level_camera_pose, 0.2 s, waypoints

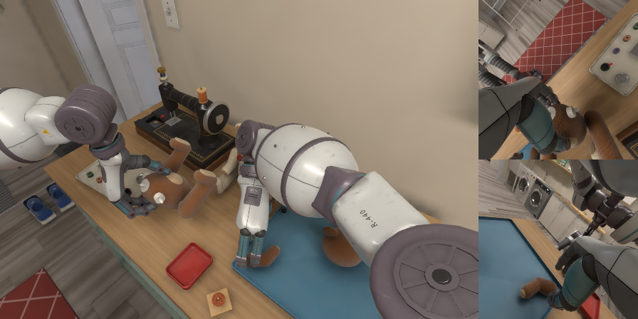R -2 604 339, -8 98 -16, -22 -17 -96, 52, tips 21 21 153, 30 94 154, 6 95 154. L -238 509 454, 55 74 38, 53 -66 53, 69, tips 22 -14 153, 31 -104 155, 6 -103 154. Base. Camera 678, -4 69 73, 100 6 0
R499651335492598484478483404052t500500500i500500500m500500500 L440627364555574538553434553069t500500500i500500500m500500500 B500500500

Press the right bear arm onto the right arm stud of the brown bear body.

R499657335492599486479484404053t500499500m500501500 L441627364556574537553434553055t504449486i499536493m500520496
